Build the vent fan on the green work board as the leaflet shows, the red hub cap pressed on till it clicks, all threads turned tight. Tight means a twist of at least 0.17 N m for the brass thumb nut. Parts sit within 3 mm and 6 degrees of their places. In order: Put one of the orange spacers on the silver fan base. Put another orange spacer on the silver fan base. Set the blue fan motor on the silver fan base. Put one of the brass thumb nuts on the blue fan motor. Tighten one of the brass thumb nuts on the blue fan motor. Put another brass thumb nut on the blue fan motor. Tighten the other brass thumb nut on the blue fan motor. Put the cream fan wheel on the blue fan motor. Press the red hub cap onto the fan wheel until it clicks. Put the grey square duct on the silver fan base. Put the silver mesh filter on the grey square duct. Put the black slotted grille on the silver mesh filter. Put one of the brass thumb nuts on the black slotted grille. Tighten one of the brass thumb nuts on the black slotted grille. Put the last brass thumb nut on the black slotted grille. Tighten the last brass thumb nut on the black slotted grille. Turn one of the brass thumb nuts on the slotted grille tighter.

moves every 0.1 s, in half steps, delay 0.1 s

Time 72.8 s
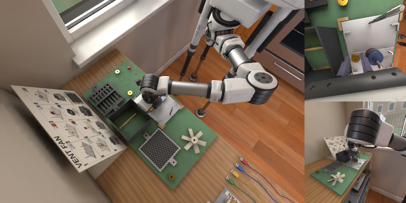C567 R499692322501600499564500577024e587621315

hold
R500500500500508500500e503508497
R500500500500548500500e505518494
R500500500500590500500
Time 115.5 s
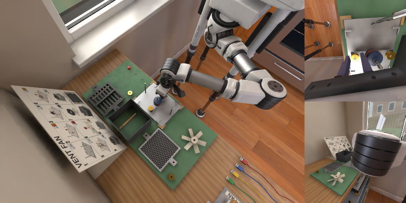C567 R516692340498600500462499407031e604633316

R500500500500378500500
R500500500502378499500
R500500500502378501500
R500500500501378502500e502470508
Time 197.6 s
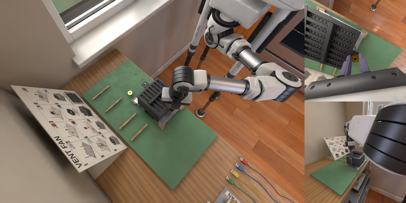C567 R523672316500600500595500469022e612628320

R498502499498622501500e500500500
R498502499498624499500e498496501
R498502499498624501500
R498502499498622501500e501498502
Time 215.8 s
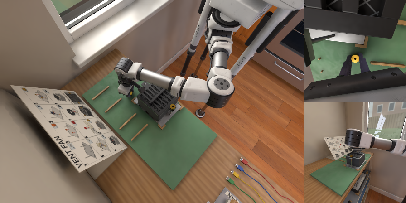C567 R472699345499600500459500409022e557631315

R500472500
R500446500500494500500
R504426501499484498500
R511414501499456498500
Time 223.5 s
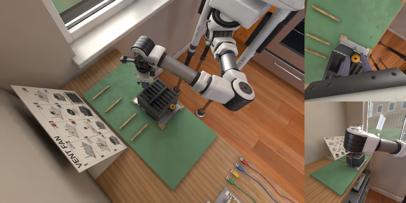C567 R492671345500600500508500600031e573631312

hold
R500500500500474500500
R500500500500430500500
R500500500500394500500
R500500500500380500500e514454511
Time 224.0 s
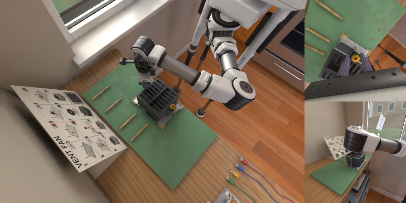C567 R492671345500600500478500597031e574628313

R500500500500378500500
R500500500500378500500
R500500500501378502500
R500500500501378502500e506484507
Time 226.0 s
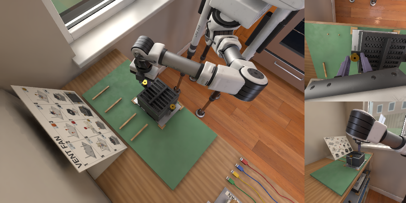C567 R492672345501600499597499474031e577617316

R500500500501378502500e499508498
R500500500500378500500e501496502
R500502500500402500469
R500500500500448500500
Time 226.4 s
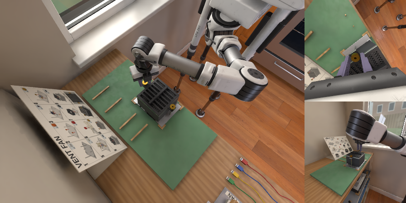C567 R492672345501600500584500554031e577616316

R500500500500484500500
R500500500
hold
hold
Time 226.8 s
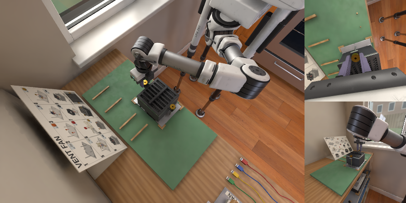C567 R492672345501600500576499565023e577615317

hold
hold
R498500499500526500500
R498500499500572500500
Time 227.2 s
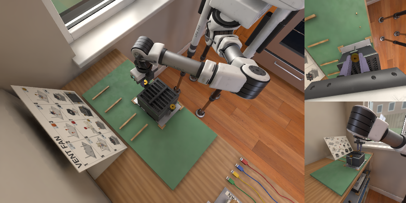C567 R492672345501600500579499561022e577616317

R498500499500608500500
R499500498500624500500
R499500498500626500500e489552484
R499500498500626500500
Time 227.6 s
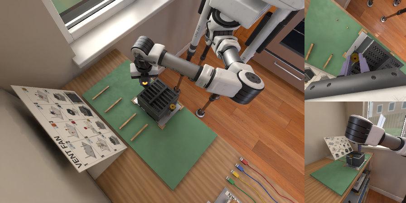C567 R492672345501600499599499487022e575624314

R499500498500626500500e494526493
R499500498500626500500e500502500
R501500498499624498500e502500499
R501500498499624498500e502494501
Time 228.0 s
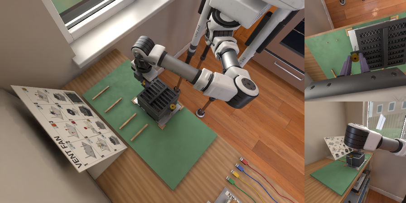C567 R492672345500600499555499416022e575627313

R501500498499624498500
R501500498499624498500e502494501
R501500496499624498500e502500499
R501500496498626499500
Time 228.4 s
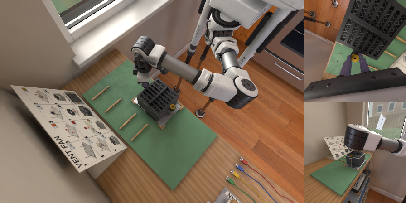C567 R492672346499600500473500404022e575627313

R501500496498626499500e502500499
R501500496498624499500e502494501
R501500496498624499500e504492501
R500500494498624499500e502498499
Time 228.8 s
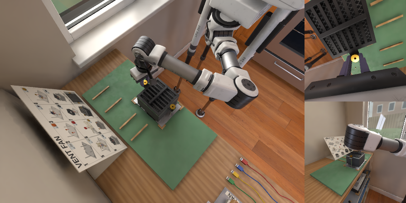C567 R492672346499600500409500458022e575628313

R500500494498624501500e502502499
R500500494498624501500e503490503
R500500494498624501500
R498500494498624501500e501494502
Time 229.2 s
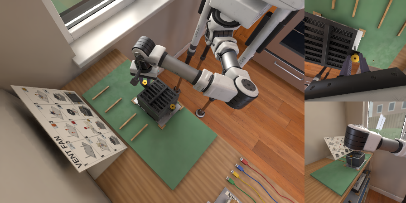C567 R492672346500600501409499542022e575628313

R498500494498624499500e498498501
R498500494498624501500e498506499
R498500494498626501500e500498500
R498500494498626501500e498498501
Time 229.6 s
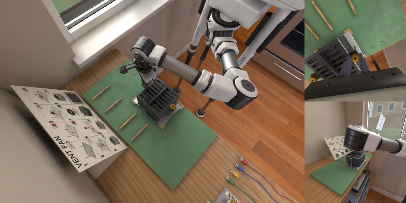C567 R492672346500600501472500596022e575629313

R498500494498598501510
R496500495498552501509
R497500497
hold
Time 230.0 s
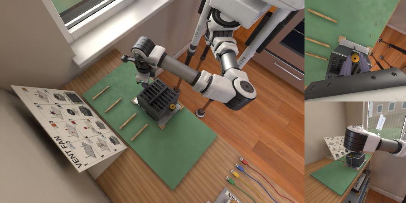C567 R492672345500600500517500599031e574630312

R500502500500500500500
R500500500
R500500500
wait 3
R500500500500454500500
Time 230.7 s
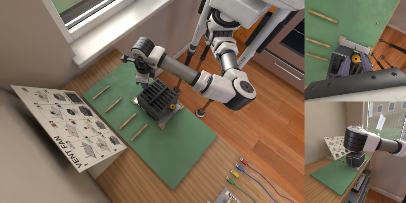C567 R492672345500600500516500599031e574630312

R500500500500406500500
R500500500500380500500
R500500500500378500500
R501498502500378500500
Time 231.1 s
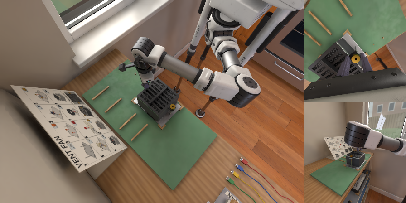C567 R492672345500600500448500585031e576624314

R501498502500378500500e513452515
R501500502501378502500e509476508
R500500500501378502500e506488505
R500500500502378501500e501508498
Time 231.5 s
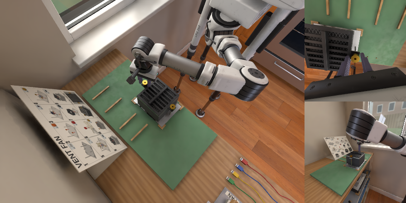C567 R492672345500600500402500517031e577618316

R500500500502378499500e501496502
R500500500500378500500e499506498
R500500500500378500500e501496502
R498500501501378502500e499506498
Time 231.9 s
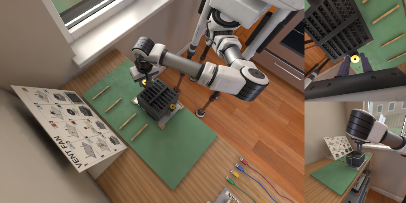C567 R492672345499600500422500438031e577618316

R500500500500378500500e500498500
R501500502500378500500e500498500
R500500500500378500500e501496502
R500500500500378500500e500500500
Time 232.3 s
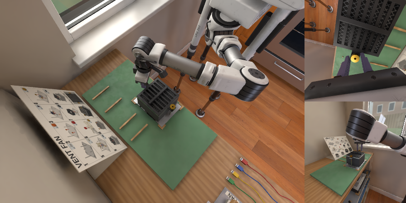C567 R492672346499600500494500400031e577618316

R500498500500378500500e499504498
R500498500501378502500e499504498
R500500500501378502500e500502500
R500500500500378500500e498498501
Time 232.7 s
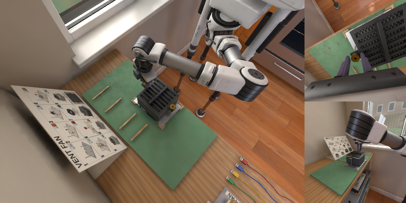C567 R492672346499600499571500430031e577618316

R501500502500378500500e496498501
R501500502500378500500e499492502
R500500500500378500500e500500500
R500500500502378499500
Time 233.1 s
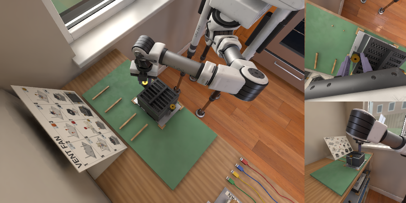C567 R492672346500600499600500507031e577617316

R500500500502386499469e503476510
R500498500500424500500
hold
R500502500500494500500
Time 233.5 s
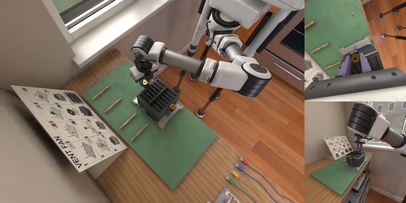C567 R492672346500600499582500557023e577613318

hold
hold
R500502500500508500500
R500502500500548500500
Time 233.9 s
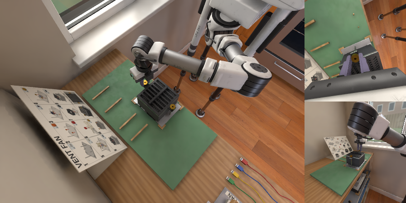C567 R492672346500600499582500557022e577614318

R500502500500590500500
R500502500500616500500
R500502500500622500500e491552482
R500502500500624500500
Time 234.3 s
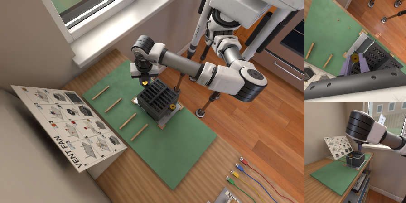C567 R492672346500600499600500490022e576621315

R500502500500624500500
R500502500500624500500
R498502501500622500500e498508499
R498502501500622500500
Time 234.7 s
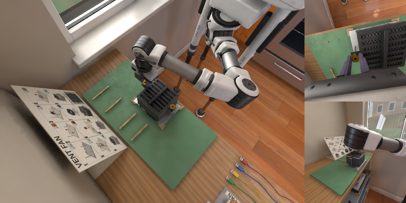C567 R492672346499600500558500419022e575628313

R498502501500622500500e500500500
R498502501498622501500e500500500
R498502501498622501500
R498502501500622500500e500500500
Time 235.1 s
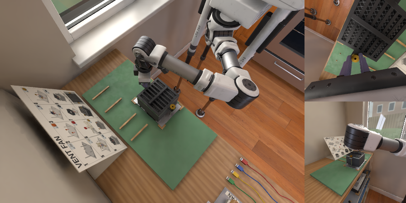C567 R492672346499600500478500402022e575628313

R499502502500624500500
R499502502500622500500e500498500
R499502502500622500500e500498500
R499502502500622500500e498500501
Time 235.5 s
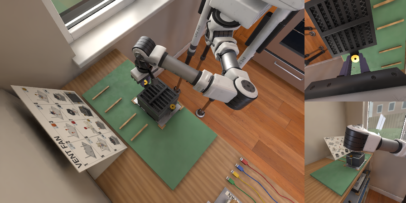C567 R492672345499600500413500451022e575628313

R499502502500624500500e501494502
R499502504500622500500
R499502504500622500500e501490502
R501502504500622500500e498498501
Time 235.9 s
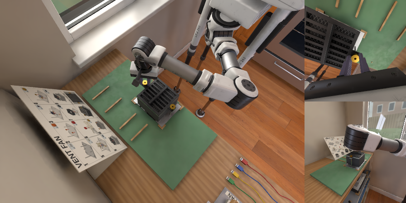C567 R492672345500600500406500533022e575628313

R501502504500622500500e498500501
R501502504499622498500e498498501
R501502504499622498500
R501502502500622500500
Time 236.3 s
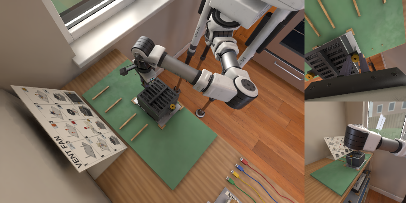C567 R492672346500600500462500592022e574628313

R501502502500616500510e490528495
R502502501500576500509
R502502501500532500500
hold
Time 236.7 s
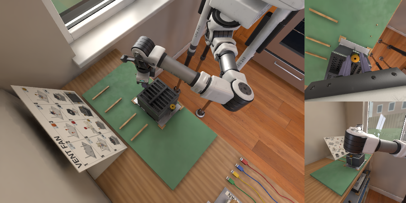C567 R492672346500600500516500599032e573632312

hold
hold
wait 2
R498500501500454500500
R498500501500406500500
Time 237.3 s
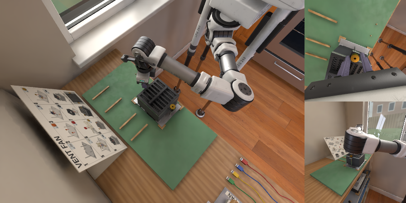C567 R492672346500600500514500599031e574632312

R500500500501380498500
R501500502502378499500
R500500500502378499500
R500500500500378500500
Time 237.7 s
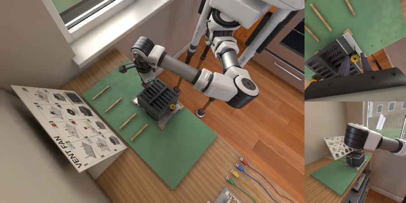C567 R492672346500600501430499572031e576624314

R500500500500378500500
R498500501502378499500
R498498501502378501500e507488504
R500500500502378501500e504500501
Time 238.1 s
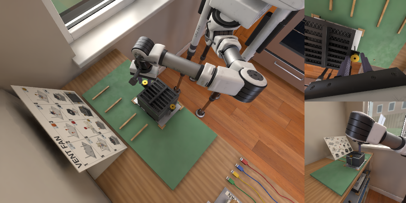C567 R492672346500600501400500506031e577618316

R500500500502378499500e503508497
R499500498502378499500e503492503
R500500500500378500500e502502499
R500500500500378500500e502494501
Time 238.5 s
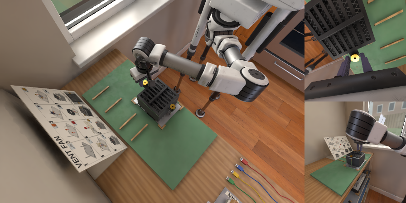C567 R492672346498600502430500429031e578618316

R500500500502378499500e499508496
R499500498502378499500e501494502
R500500500502378499500e498508499
R500500500500378500500e499494502
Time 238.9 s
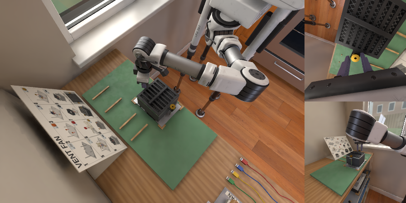C567 R492672346498600501506501400031e578618316

R500500500500378500500e497508497
R499500498500378500500e499494502
R500500500502378499500e495508497
R499500498502378499500e499492502
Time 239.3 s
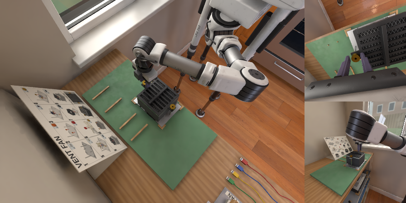C567 R492672346498600499579501438031e577618316

R500500500502378499500e496502499
R500500500500378500500e499494502
R500500500500378500500e496498501
R500500500500386500469e498498501
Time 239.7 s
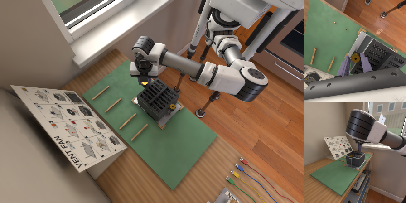C567 R492672346499600499598501518031e577617316

R500500500502424499500
hold
R500500500500494500500
hold
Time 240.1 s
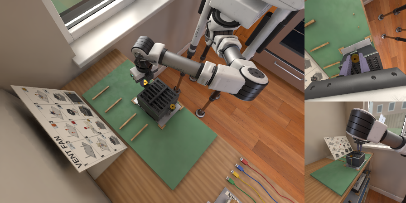C567 R492672346500600499581500559023e577617316

hold
R498500499500508500500
R498500499498548501500
R498500499498592501500e494538487
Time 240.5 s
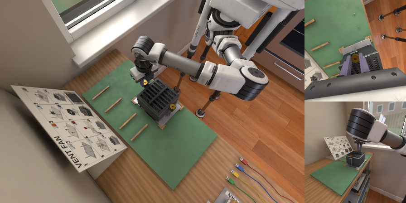C567 R492672346500600499583500556022e577618316

R498500499498618501500
R498500499498624501500
R498500499499624502500
R498500499499624502500
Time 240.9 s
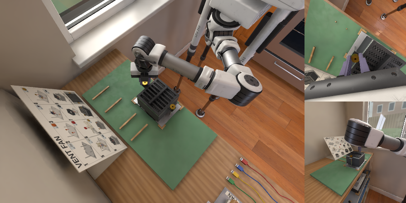C567 R492672346499600499598500481022e575627313

R496500499499626502500e499514496
R496500499499626502500
R496500499499624502500e502504499
R496500499499624502500e502498501
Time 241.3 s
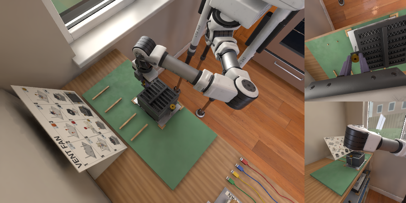C567 R492672346499600500550500414022e575630312

R496500499499624502500
R496500501499626502500e500500500
R496500501499626502500e500500500
R496500501499624502500e498500501
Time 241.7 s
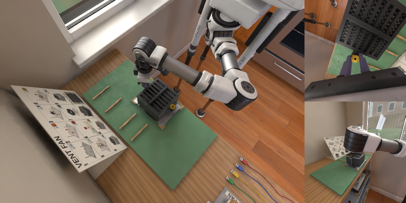C567 R492672346499600501469500405022e575629313

R496500501499624502500e498498501
R496500501499626502500
R497500503499626502500e501492502
R497500503501626502500
